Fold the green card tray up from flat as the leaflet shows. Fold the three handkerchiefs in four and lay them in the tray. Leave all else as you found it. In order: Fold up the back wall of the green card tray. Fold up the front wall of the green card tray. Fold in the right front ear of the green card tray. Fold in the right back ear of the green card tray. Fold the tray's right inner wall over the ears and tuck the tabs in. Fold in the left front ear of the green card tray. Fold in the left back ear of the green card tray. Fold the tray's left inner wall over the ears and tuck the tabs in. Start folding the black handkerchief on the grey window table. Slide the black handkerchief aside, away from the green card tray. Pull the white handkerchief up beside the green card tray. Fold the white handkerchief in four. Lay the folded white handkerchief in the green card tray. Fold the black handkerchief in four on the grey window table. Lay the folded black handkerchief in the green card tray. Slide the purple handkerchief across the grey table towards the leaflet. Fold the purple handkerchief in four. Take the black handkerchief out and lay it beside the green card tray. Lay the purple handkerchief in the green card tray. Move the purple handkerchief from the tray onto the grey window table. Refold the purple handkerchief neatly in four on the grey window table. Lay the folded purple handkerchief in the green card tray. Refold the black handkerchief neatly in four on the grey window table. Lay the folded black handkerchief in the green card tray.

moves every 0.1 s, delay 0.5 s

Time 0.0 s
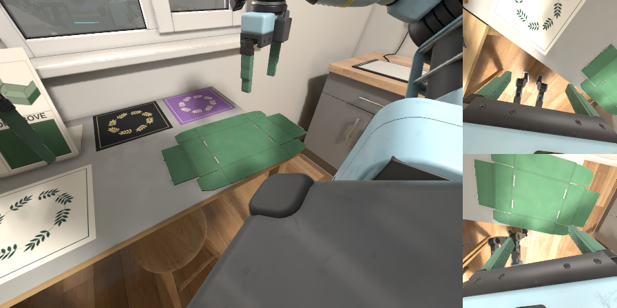C543 R517542354500600500558501581110e589507335 L432543280500600500559500581110e413506207 E445544

hold
E509498
E532493
E565486
E598479
E623473
E635470
E632471
E615475
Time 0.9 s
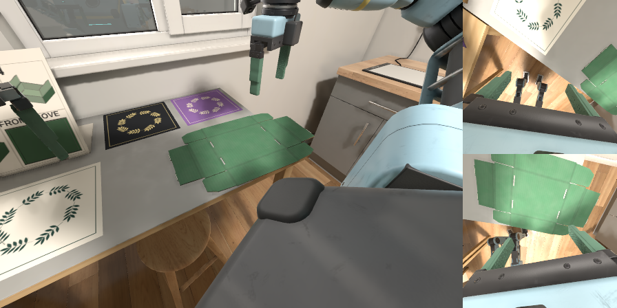C542 R526542352500600500564501577110e596507329 L435543284500600500564500577110e411506213 E449543

E585481
hold
hold
hold
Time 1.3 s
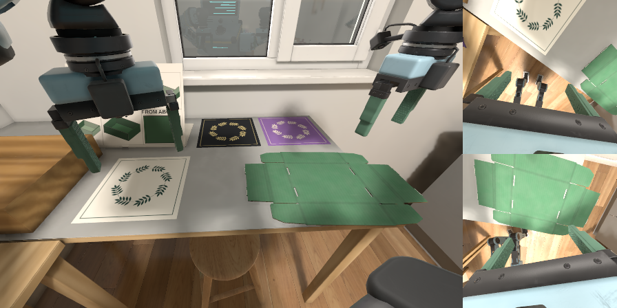C537 R575544329500600500591501542110e629509277 L465545305500600500591500542110e412508251 E475537

hold
hold
hold
hold
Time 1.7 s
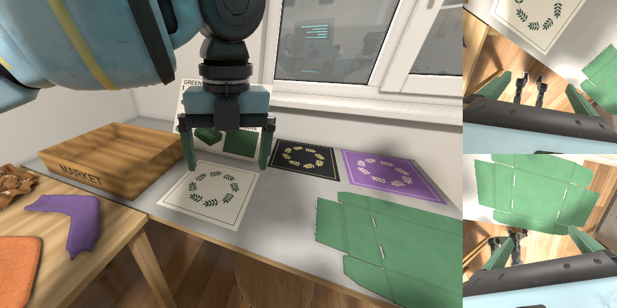C532 R609546289499600500600501502110e638511220 L499547312500600500600500502110e429510284 E499532

hold
B500497496
B500491491
B500485485
B500481479
B500477474
B500472470
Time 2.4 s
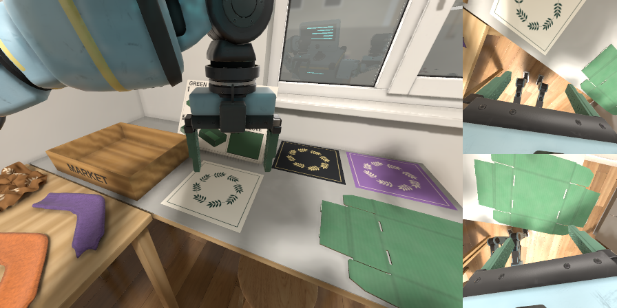C531 R611546286500600500600500500110e637511216 L501547312500600500600500499110e430510285 E500531

B500469467
B500466464
B500465463
B500464462
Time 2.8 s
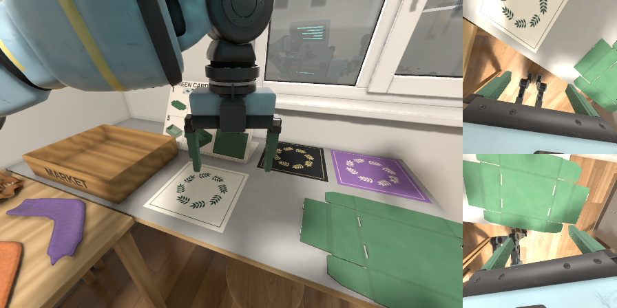C531 R611546286500600500600500500110e637511216 L501547312500600500600500499110e430510285 E500531

B500464461
B500464461
B500465463
B500468466
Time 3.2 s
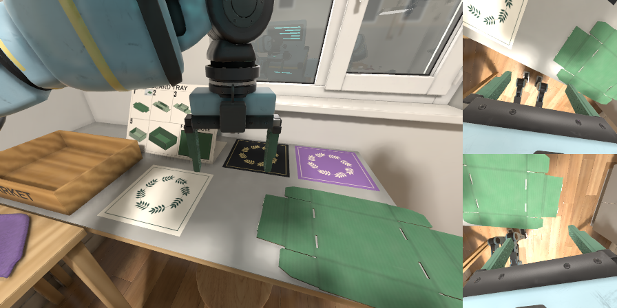C531 R611546286499600500600501500110e635511218 L501547312500600500600500499110e427510284 E500531

B500471469
B500475472
B500479477
B500483482
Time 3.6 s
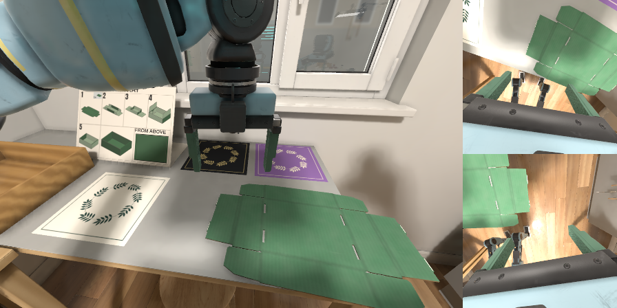C531 R611546286499600500600501500110e637512216 L501547312499600500600501499110e430510285 E500531

B500489488
B500494493
hold
hold
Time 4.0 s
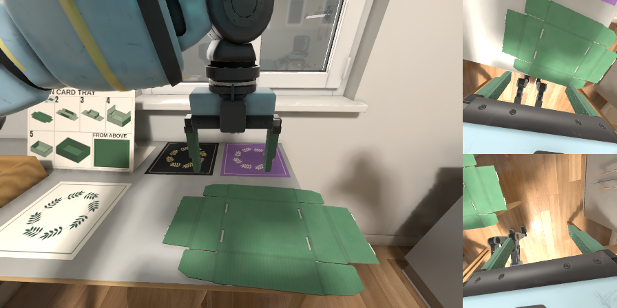C531 R611546286499600500600501500110e636512217 L501547312499600500600501499110e428510285 E500531

hold
hold
hold
R498504504500500503497 L500502501501503500500
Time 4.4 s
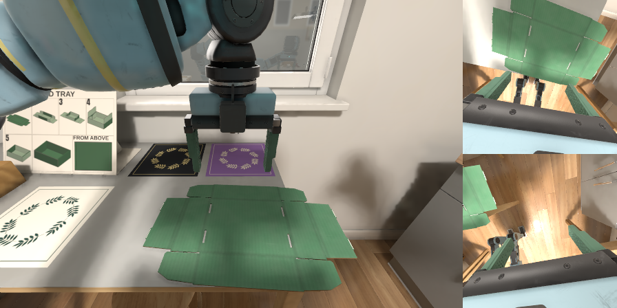C531 R611546286499600500600501500110e637512216 L501547312499600500600501499110e430510285 E500531

R494508509500500506492 L499505502501507499493
R491513514500500510500 L499508504501510498500
R489516518501501513495 L498510505502513497493
R488517519501501515500 L498510504503515497500
R488517519501500515495 L499510504503515498496
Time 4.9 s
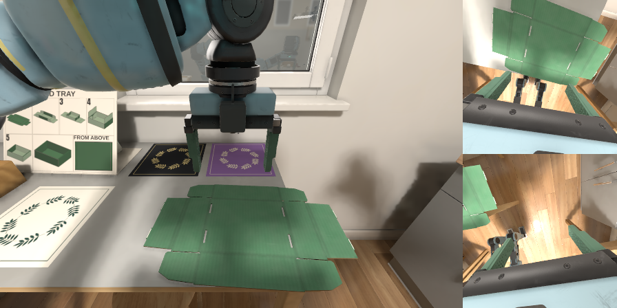C531 R611546286499600500600501500110e637511216 L501547312500600500600500499110e430510285 E500531

R488517519501500514500 L499510504502514498500
R488517520501501514495 L498511505502514497495
R488517520501501514500 L498511505503514497500
R488517519500500514494 L498510504503514498495e491507501
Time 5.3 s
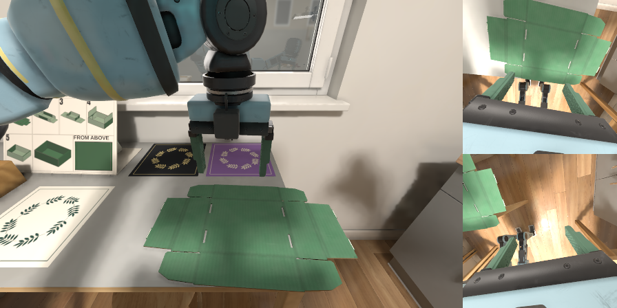C531 R607551291486599500599514499097e638514219 L500550313502600502599498485098e428513287 E500531

R488516519500500514500 L499510504502515498500e493506501
R488516519501501514495 L499511504502515497495
R489516519501501514500 L498511504502514497500
R489515519501501514495 L498510504502514497495
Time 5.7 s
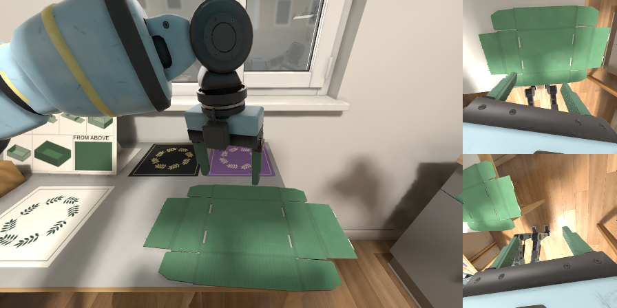C531 R602558300464593501593536499087e639517225 L500555315507600505593495463089e424517288 E500531

R489515519501500514500 L499510504503515498500
R489516519501500514495 L499510504503515498496
R488515520501501515500e498518519 L498510504502514497500
R489515519501501515495e498521519 L498511504502514497495
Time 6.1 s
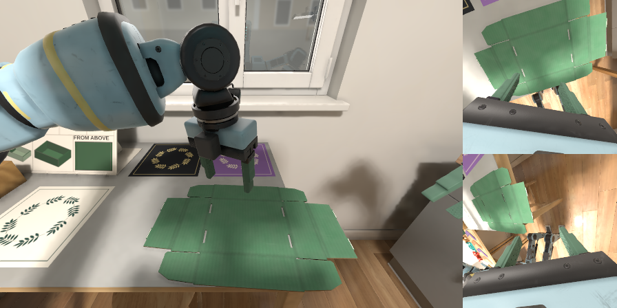C531 R597566309445584502584555498076e638520231 L499560317512599506582493443079e421521289 E500531

R490515517500501513500e497521519 L499510504502513498500
R490513517500500512494e497526517 L499509503502513498495
R490512517501500512500 L499509503503513497500
R491513516501501512500 L499509503503512497500
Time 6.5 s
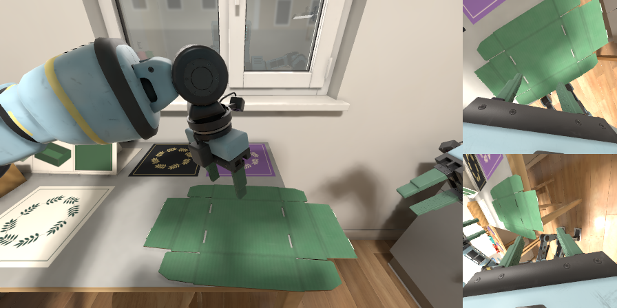C531 R592572317429570503570571499066e637524239 L499564319517598507567493426070e418526290 E500531

R490513517500501513495e495541515 L498509503502513498495
R491514518500501514500e492546516 L498509503502514498500
R490515520500501514495e487544518 L499510504502514498495
R491513516500501512500e487533516 L499511504502514498500
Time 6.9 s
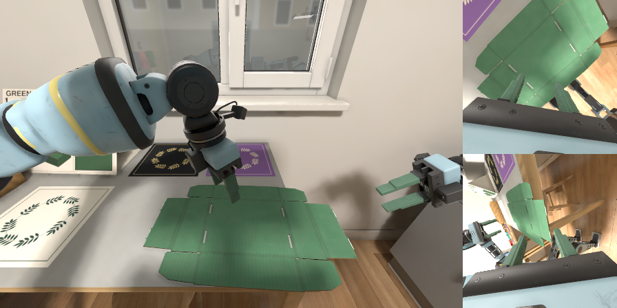C531 R587578325416554504554584499055e636534247 L498568320522597505550493414060e415531290 E500531

R495506509e492516509 L498509503502512498500
hold
hold
hold
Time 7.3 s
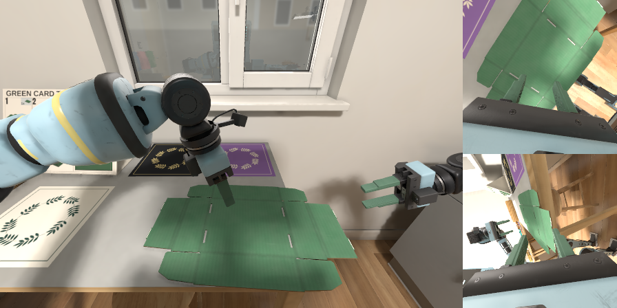C531 R583583333407537505537593499050e633550254 L497572322527596504532495405055e412535290 E500531

R500501500
hold
hold
hold
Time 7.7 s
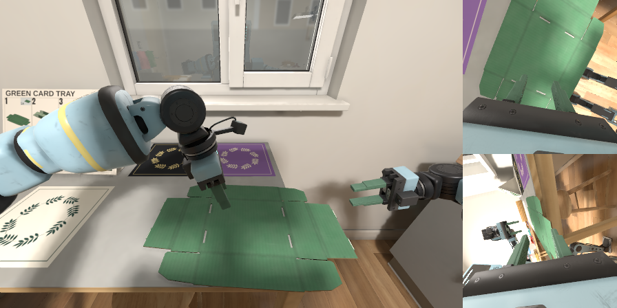C531 R581586337404526505526596499045e629558258 L497575323530595502516497401050e411539290 E500531

R499500500
hold
R500500500
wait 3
R501499500
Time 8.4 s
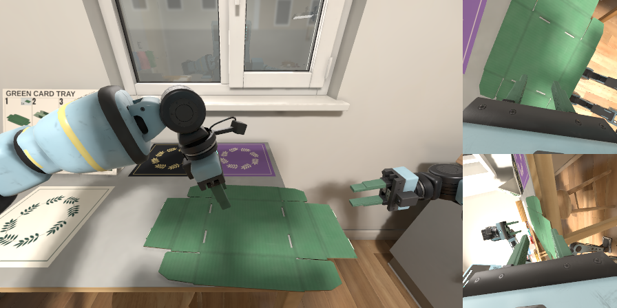C531 R581587337404527506527596499045e629558258 L497575323530595502517497401050e411539290 E500531

R502497499501499499500
R503496499502499497500
R504495499502500496500
R506493498502501496500e505489496
R508492497503500495500e505486495
R509492497503500494500e505487495
R510491496503500493500e506487492
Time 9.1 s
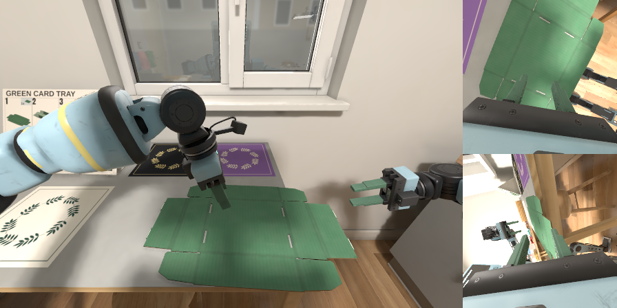C531 R581586337404527505527596500045e630558258 L497575323530595502517497401050e411539290 E500531

R512490495504501493500e508486489
R513490495504501492500e507485490
R514490494504501492500e507484488
R515489493504501492500e507485486
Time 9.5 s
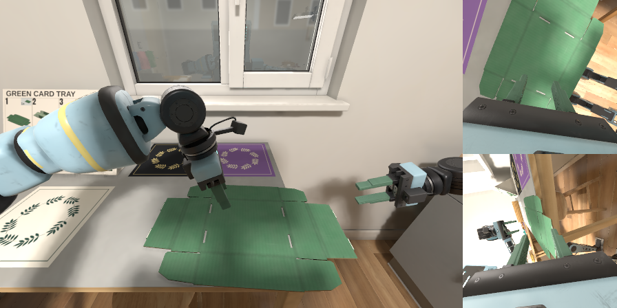C531 R583584337406532506532595502045e631554256 L497575323530595502517497401050e411539290 E500531

R517490491505502492500e509486484
R517490490505502492500e509488482
R517492489505502492500e508490480 Le499501500
R517492488505502493500e508490479 Le500498500
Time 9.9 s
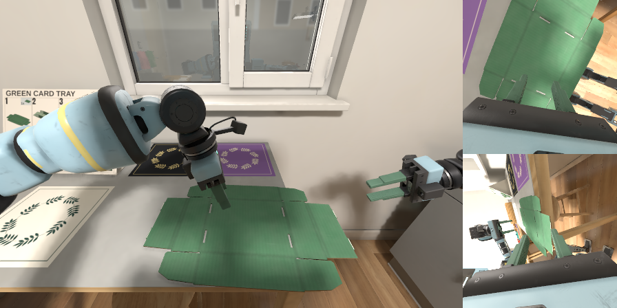C531 R588580335409541509542590507045e634548252 L497575323530595502517497401050e411538290 E500531

R517493487505502493500e507491478
R516494487505502494500e507494478
R514496487505502494500e507499477
R512498487505502495500e506500477
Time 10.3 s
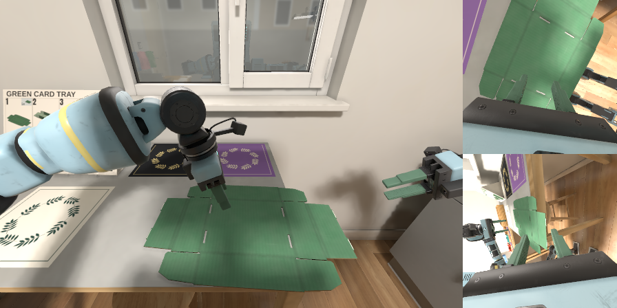C531 R596576331416553515554583512045e638542245 L497576323530595502517496401050e411539290 E500531

R510500486506502496500e506503477
R508501487506501497500e505506477
R505502488506501497500e504510480
R501503489506500498500e503512481
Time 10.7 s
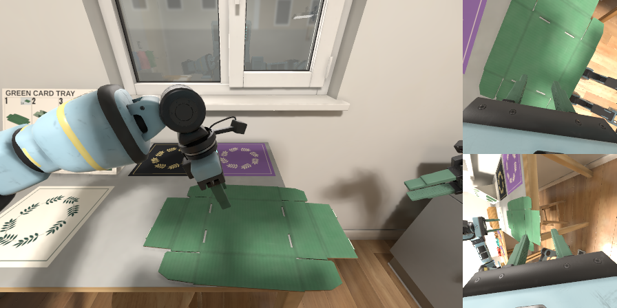C531 R602572326422559521562577516045e641538236 L497575323530595502517497401050e411538290 E500531

R497503490506500499500e503513484
R493504491506499499500
R490504493506498499500
R487504495507498500500e500516490
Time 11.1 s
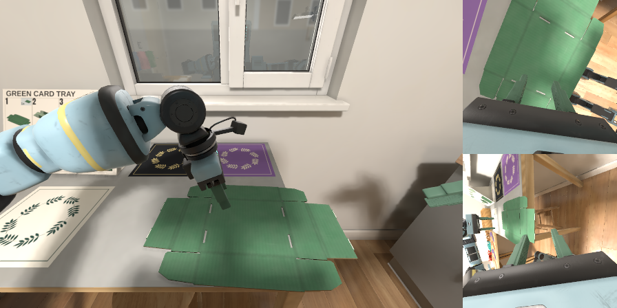C531 R607572319428562530568570521045e644540226 L497575323530595502517497401050e411538290 E500531

R484503496507498501500
R481502497507497501500
R478500498507496501500
R476500499507495501500
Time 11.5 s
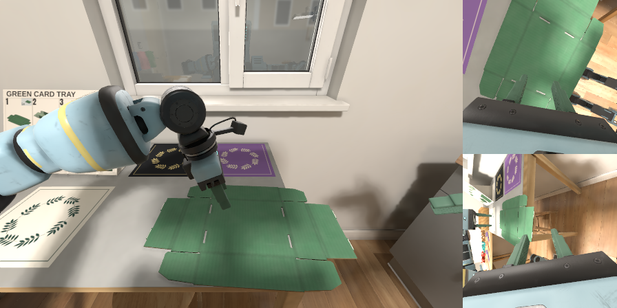C531 R606574315429561536570566527045e645546218 L497576323530595502517497401050e411538290 E500531

R475499500507495501500
R475498500507495501500
R474496500507495501500
R474495500507495502500
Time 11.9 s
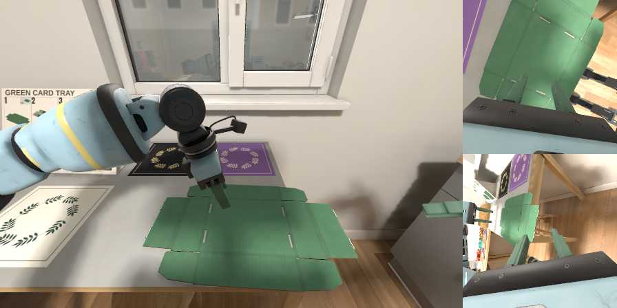C531 R600574313428557539569563536045e645550214 L497575322530595502517497401050e411538290 E500531

R475495500507495501500e500492506
R477495499506495501500
R479494499505495501500e498524507
R481495499505496501500
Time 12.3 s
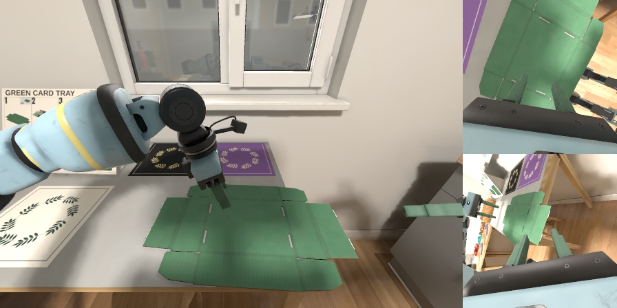C531 R589574313424552540565559548045e645550215 L497575323530595502517497401050e411538290 E500531

R478494499506495501500
R473492498507494501500
R472492498507494501500 L500500500
R474492498507495501500
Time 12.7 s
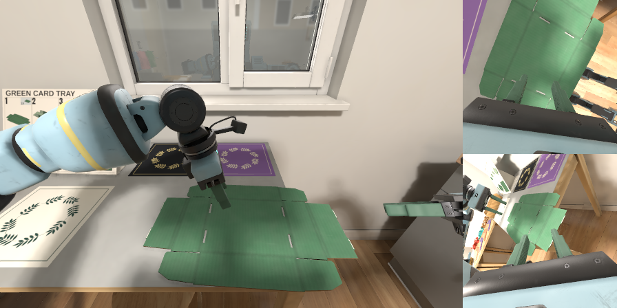C531 R578572313420546539560555558045e645547218 L497575323530595502517497401050e411538290 E500531

R480494498505496501500
R490497499503498501500
R498498500
hold
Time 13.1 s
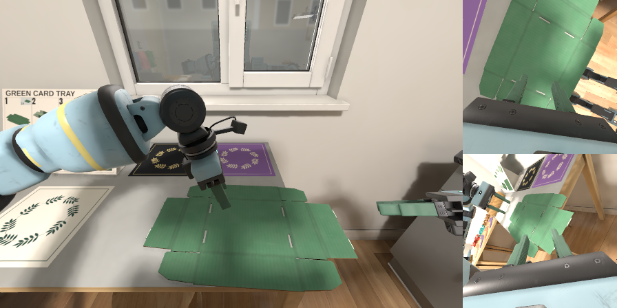C531 R574571312419545538558553562045e645547219 L497575323530595502517497401050e411538290 E500531

hold
hold
hold
hold
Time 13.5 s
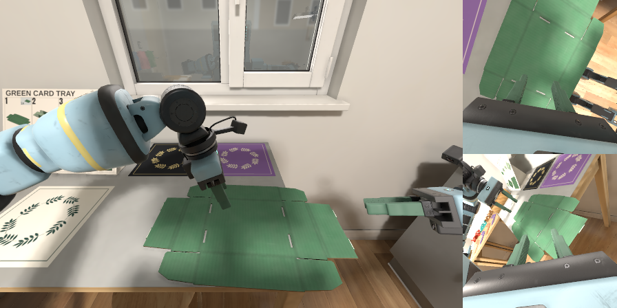C531 R567569312417542536554549568045e645548222 L497575323530595502517497401050e411538290 E500531

R501500499
R502499499
hold
hold
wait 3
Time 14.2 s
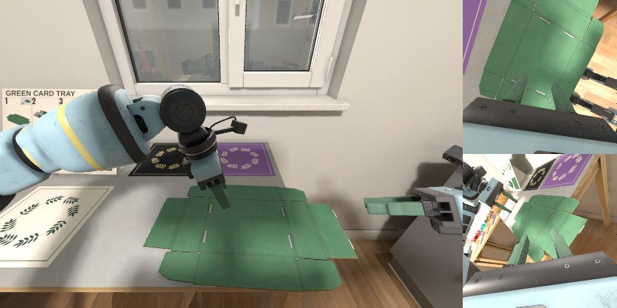C531 R567569312417542536554549568045e645548221 L497575323530595502517497401050e411538290 E500531

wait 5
R502500501499501500500
R504499501
R505498501499502500500
R507498501499503500500
R509498501499503500500
R510497502498503500500
R511497502498504501500
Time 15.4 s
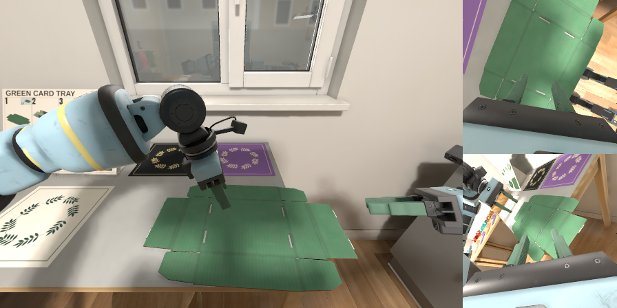C531 R568568312417542537555549568045e645548221 L497575323530595502517497401050e411538290 E500531

R513496502498505501500
R515496502497506501500
R516495502497506501500
R517495501497506502500
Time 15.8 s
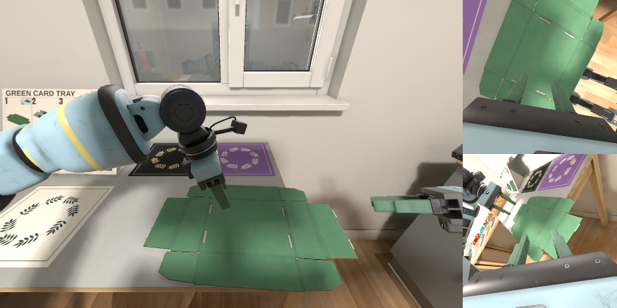C531 R570568312418542539557550565045e645547219 L497575323530595502517497401050e411538290 E500531

R518495501497507502500e501503490 Le500500499
R519495501497508503500e500505490 Le500500499
R519495501497508504500e500505490 Le500500499
R520495501496508504500e500505490 Le500499499
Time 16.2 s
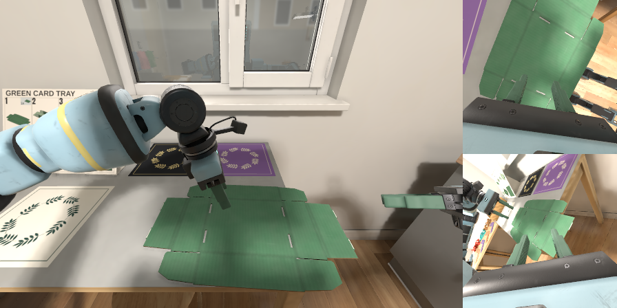C531 R576566313421543543561553559045e645547216 L497575323530595502517497401050e411538290 E500531

R520496500496507505500e500507490 Le500500499
R521496500496508506500e500509490 Le500500499
R520496499496508506500e499510489
R519497499496508507500e498511490
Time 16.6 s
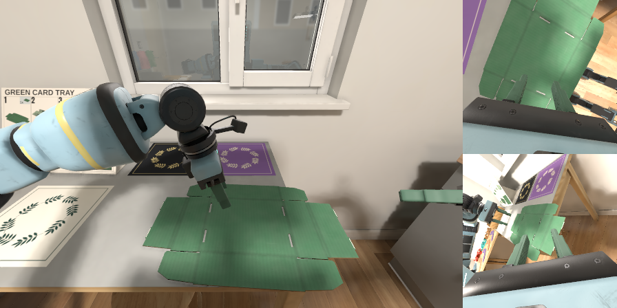C531 R584563313424542549564558550045e646547212 L497574322530595502517496401050e411537290 E500531

R518498500495508508500e498515493
R517498500495508509500e498515493
R516500500495507510500e498515493
R515500500496506510500e497518496
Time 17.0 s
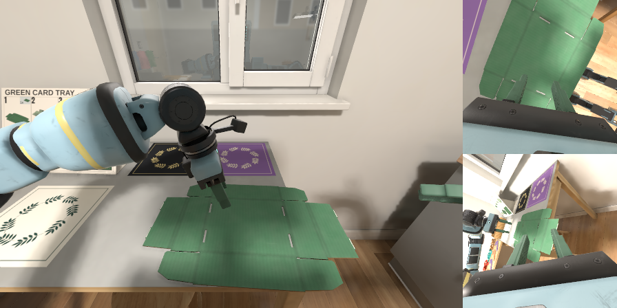C531 R593561313427540556565566538045e646550207 L497575322530595502517497401050e411537290 E500531

R514501501496506510500e497519498
R512502502496505511500e496521500
R513506504495505511500e495523502
R515507505496504511500e494524505
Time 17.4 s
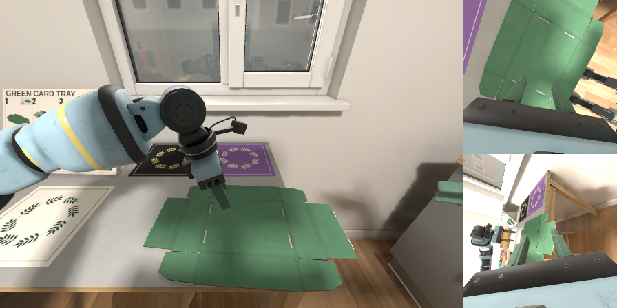C531 R601561313429535561560576526045e645557204 L497575323530595502517497401050e411538290 E500531

R516512506496503511500e494523506
R517516508496503510500e493524509
R517520509496502510500e491526512
R516524510496500510500e490526515
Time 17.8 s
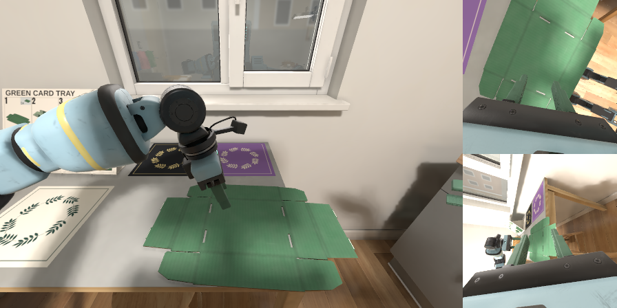C531 R607561314430528565549586516045e644565203 L497575323530595502517496401050e411537290 E500531

R513528511497499509500e489525518
R508530512497498508500e488524520
R503530513497497508500e487522523
R497530515497495508500e486520526
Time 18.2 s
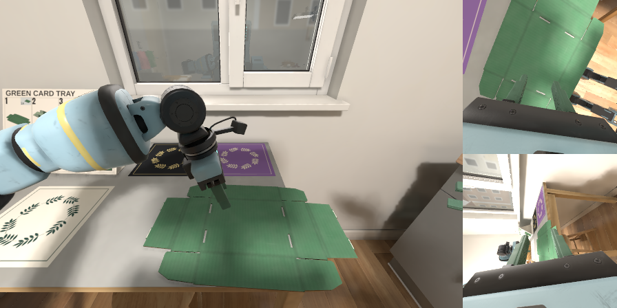C531 R613565316429522567537593509045e641575206 L497575323530595502517497401050e411537290 E500531

R490528516497494508500e486517528
R485526517497493507500e485514529
R481522517498492506500
R477519517498491506500
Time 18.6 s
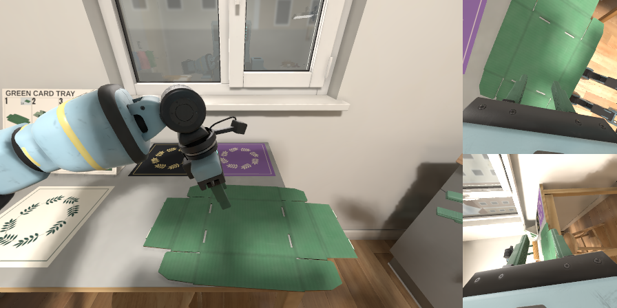C531 R620577321426514566522598504045e636586214 L497575323530595502517497401050e411537290 E500531

R474516516498490505500
R473512516499490504500
R471509515499490503500
R471506514499490503500
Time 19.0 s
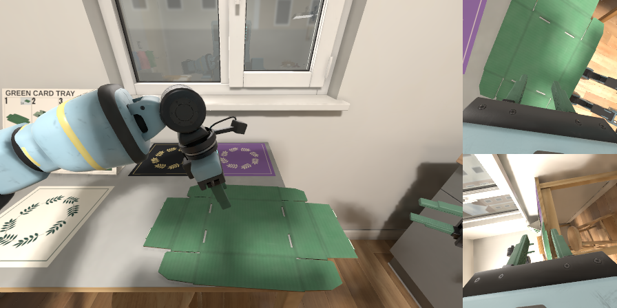C531 R617588327420508559511599501045e630594226 L497575323530595502517497401050e411537290 E500531

R472504513500490502500e487494528
R472501512500490501500e488492526
R474499510500491501500e488492524
R475498509500491501500e487492523
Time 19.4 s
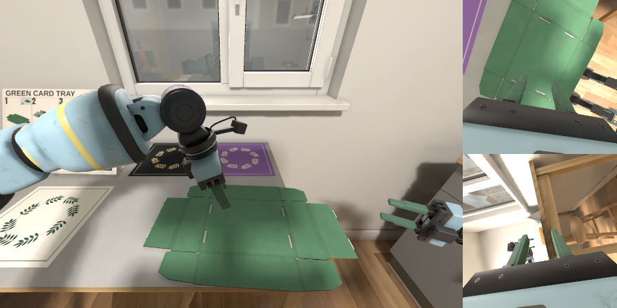C531 R606596335411502545502600500045e623596240 L497575323530595502517497401050e411537290 E500531

R478497508500492500500e488491522
R479496507500492499500e488490520
R482495505500493499500e489490517
R484496504500494499500e491492515
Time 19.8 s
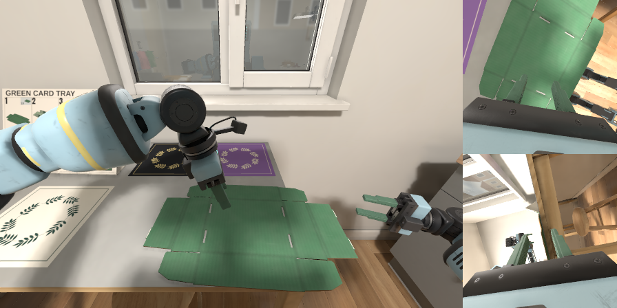C531 R595598341406499533499600500045e617594253 L497575323530595502517497401050e411537290 E500531

R486495504500495500500e492492513
R488496503500495500500e493492512
R490496502501496499500
R492496502501497499500
